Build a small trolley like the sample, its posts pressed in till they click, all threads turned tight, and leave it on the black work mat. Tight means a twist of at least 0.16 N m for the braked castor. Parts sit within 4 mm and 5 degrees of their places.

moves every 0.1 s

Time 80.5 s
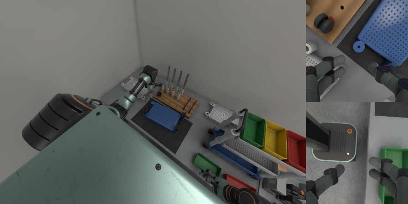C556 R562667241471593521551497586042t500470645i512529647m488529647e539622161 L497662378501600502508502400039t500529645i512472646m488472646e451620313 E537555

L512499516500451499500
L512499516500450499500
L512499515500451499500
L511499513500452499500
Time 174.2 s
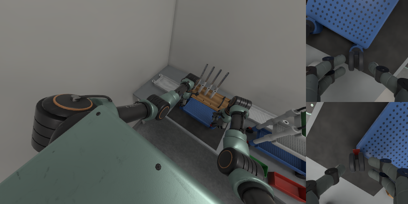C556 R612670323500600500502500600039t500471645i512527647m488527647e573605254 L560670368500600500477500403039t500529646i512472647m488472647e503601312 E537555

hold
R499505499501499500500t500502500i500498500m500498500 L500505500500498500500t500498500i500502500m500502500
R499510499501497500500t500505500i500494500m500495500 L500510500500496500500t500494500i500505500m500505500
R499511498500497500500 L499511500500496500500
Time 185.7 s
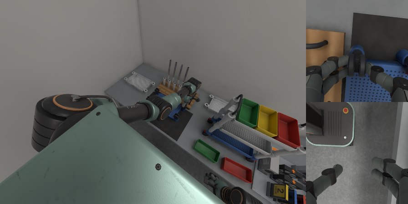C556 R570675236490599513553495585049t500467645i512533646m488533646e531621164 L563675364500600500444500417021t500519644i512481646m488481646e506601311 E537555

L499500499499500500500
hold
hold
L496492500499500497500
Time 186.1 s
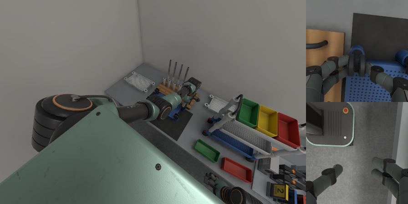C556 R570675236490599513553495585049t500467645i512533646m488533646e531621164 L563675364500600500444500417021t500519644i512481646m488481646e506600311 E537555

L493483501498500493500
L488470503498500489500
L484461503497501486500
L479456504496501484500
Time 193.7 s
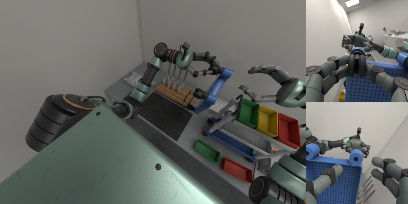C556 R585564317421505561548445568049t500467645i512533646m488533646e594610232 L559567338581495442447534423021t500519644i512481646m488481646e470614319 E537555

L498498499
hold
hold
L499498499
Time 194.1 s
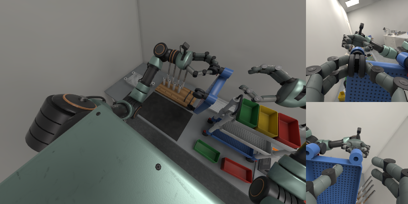C556 R585564317421505561548445568049t500467645i512533646m488533646e594610232 L559567338581495442447534423021t500519644i512481646m488481646e470614319 E537555

R497499499
R491500504501499502500t500506500i500496500m500496500
R484502509502498503500t500500501i500500501m500500501
R479504514503498504500t500508498i500494499m500493499
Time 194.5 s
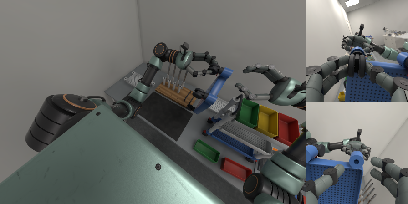C556 R581565320419502559549445568045t500469646i512532647m488531647e591611234 L559567338581495442447534423021t500519644i512481646m488481646e470614319 E537555

R477504515503499504500t500498500i500500501m500501500 Lt500467482i500531484m500528487
R479503513502499503500m500501500
R483500510i500502500
R486499508i500501500
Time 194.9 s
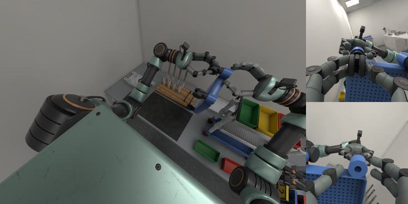C556 R574566326419497558550445567046t500468645i512531647m488531647e582613239 L559567338581495442447534423021t500519644i512481646m488481646e470614319 E537555

R488498506t500505500i500494499m500495500
R493499503t500512500i500488500m500488500
R497500501i500488500m500488500
R500501499t500504499i500497499m500496499
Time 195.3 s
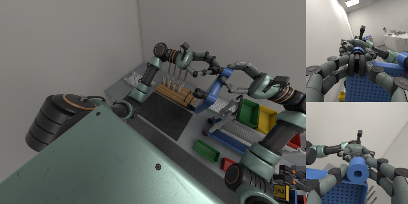C556 R571566328419498558550445567028t500477646i512522647m488522647e579613241 L559567338581495442447534423021t500519644i512481646m488481646e470614319 E537555

R500501499t500516494i500488496m500488496
Rt500529486i500478491m500478491
Rt500535481i500472488m500472488
Ri500472488
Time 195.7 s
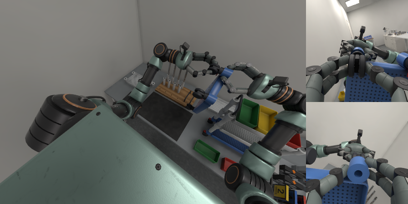C556 R571567328419498558550445567023t500480644i512521646m488520646e579613241 L559567338581495442447534423021t500519644i512481646m488481646e470614319 E537555

Ri500471488m500472488
hold
Ri500471487
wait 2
L499498498t500476489i500523490m500520492
Lt500493498i500507498m500506499
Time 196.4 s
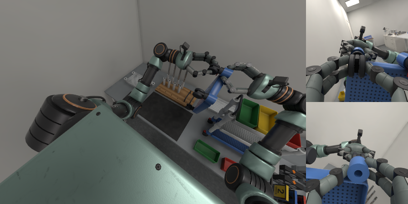C556 R571567328419498558550445567023t500480644i512521646m488520646e579613241 L559567338581495442447534423021t500519644i512481646m488481646e470614319 E537555

Lt500501500i500499500m500499500
Lt500502500i500498500m500498500
R499499499 L499499498t500503500i500497500m500497500
Lt500504500i500495500m500496500
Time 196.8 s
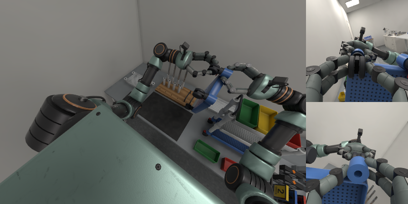C556 R571567328419498558550445567023t500480644i512521646m488520646e579613241 L559567338581494442447534423027t500522645i512478647m488478646e470614319 E537555

Lt500510500i500490499m500491500
Li500492500
Lt500506501
R499497498 Li500498500m500498501
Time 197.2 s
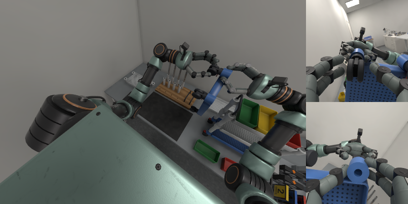C556 R571567328419498558550445567023t500480644i512521646m488520646e579613241 L558567338581494442447534422044t500531645i512470647m488470646e470614319 E537555

hold
L498499499
L496499501
L491499505
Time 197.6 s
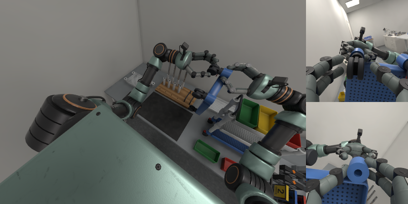C556 R571567328419498558550445567023t500480644i512520646m488520646e579613241 L558567338581494442447534422046t500532646i512469647m488469647e469614320 E537555

L486500508
L480500512
L478500513
L480500512
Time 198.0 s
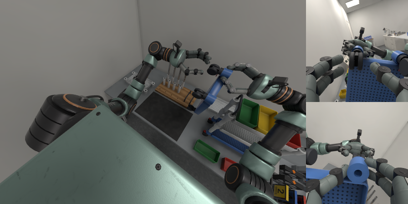C556 R571567328419498558550445567023t500480644i512520646m488520646e579613241 L551567343581494442447534422046t500532646i512469647m488470647e462612323 E537555

L485500508
L492499503
L498499500
hold
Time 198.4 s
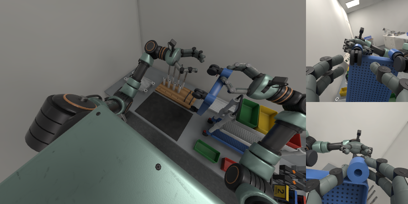C556 R571567328419498558550445567023t500480644i512520646m488520646e579613241 L547568346581494442447534422046t500532646i512469647m488470647e458611325 E537555

L500499498
hold
hold
L500499497
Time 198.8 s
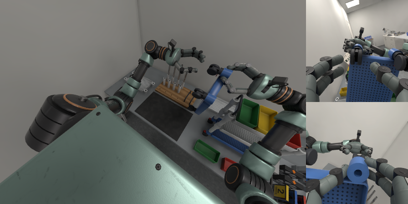C556 R571567328419498558550445567023t500480644i512520646m488520646e579613241 L547568346581494442447534422046t500532646i512469647m488470647e458611325 E537555

hold
hold
hold
L498500498501500501500
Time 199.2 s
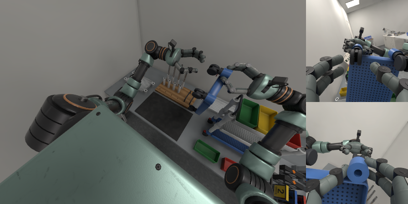C556 R571567328419498558550445567023t500480644i512520646m488520646e579613241 L548568346581494442447534422046t500532646i512469647m488470647e458611325 E537555

L494507495502500503500
L490517492504500506500
L484528489506499510500
L480536486508499513500
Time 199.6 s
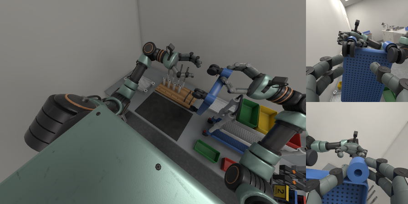C556 R571567328419498558550445567023t500480644i512520646m488520646e579613241 L544575343582504442445534424046t500532646i512469647m488470647e453612323 E537555

L478541483509499515500
L478544481510499516500
L479545480510499517500
L479545479510499517500
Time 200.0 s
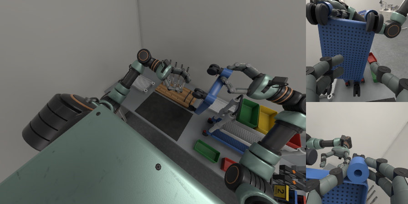C556 R571567328419498558550445567023t500480644i512520646m488520646e579613241 L537591338580525445440531427046t500532646i512469647m488470647e440614318 E537555

L478545478509499517500
L478544478509498516500
L478544478510498516500
L477544478510499516500
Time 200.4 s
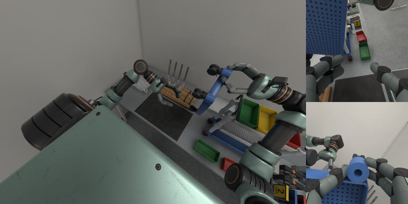C556 R571567328419498558550445567023t500480644i512520646m488520646e579613241 L527613329571553454434525429046t500532646i512469647m488470647e428616311 E537555

L477543479509499515500
L476544478509498516500
L475542478509498515500
L474542478509498515500
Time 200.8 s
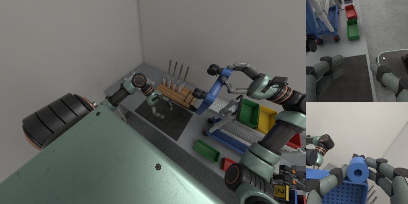C556 R571567328419498558550445567023t500480644i512520646m488520646e579613241 L518629322560570462432520430046t500532646i512469647m488470647e421618300 E537555

L473541479509498515500
L471541478509498515500m500499500
L470540478509498515500
L470539479509497514500
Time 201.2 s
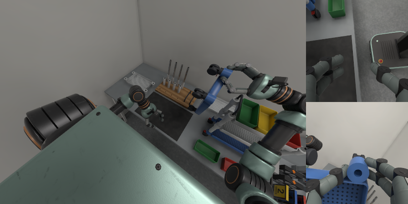C556 R572567328419498558550445567023t500480644i512520646m488520646e579613242 L505649313543587475430514430046t500532646i512469647m488469647e418621283 E537555

L469539480508497514500
L468539480508497515500
L469537481508497514500
L471532482508497513500
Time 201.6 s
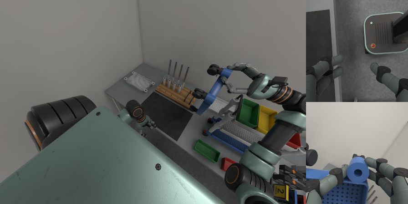C556 R572567328419498558550445567023t500480644i512520646m488520646e579613242 L492666305526596486431508428046t500532646i512469647m488469647e419622260 E537555

L477524486506498510500
Rt500532483i500471486 L483517490504499508500
L490509495
L497503498501500502500
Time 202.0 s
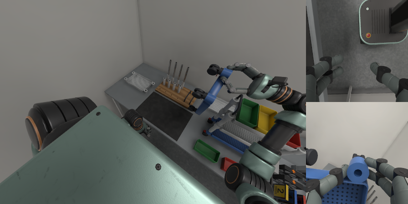C556 R572567328419498558550445567023t500480644i512520646m488520646e579613242 L485674301515598492431505427046t500532646i512469647m488469647e421620248 E537555

L499500499
hold
hold
hold
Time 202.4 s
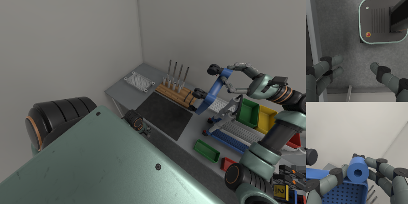C556 R572567328419498558550445567023t500480644i512520646m488520646e579613242 L484674301515599493431505427046t500532646i512469647m488469647e422620247 E537555

L500499500
hold
hold
hold
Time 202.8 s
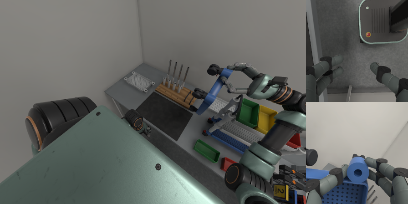C556 R572567328419498558550445567023t500480644i512520646m488520646e579613242 L485674301515599493431505427046t500532646i512469647m488469647e422621247 E537555

B500502500
B499508500
B498517500
L498500501 B498527500
